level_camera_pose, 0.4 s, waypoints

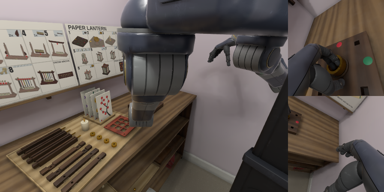R 440 152 837, 0 100 0, -54 0 84, 96, tips 15 -12 123, 21 106 124, 4 106 125, -13 107 122, -28 104 102. L 22 451 876, 4 100 7, -26 7 -96, 30, tips 14 -24 124, 23 -70 126, 6 -69 125, -10 -41 59, -22 -40 54. Base. Camera 498, 1 41 91, 100 -3 0
R610538459500600500446500584096t500500500i500500500m500500500r500500500l500500500 L505613469504600507474507404030t500500500i500500500m500500500r500500500l500500500 B500500500

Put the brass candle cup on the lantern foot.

L505613469504600507474507404049t501508500i500493500m500487500r500500506l501500504
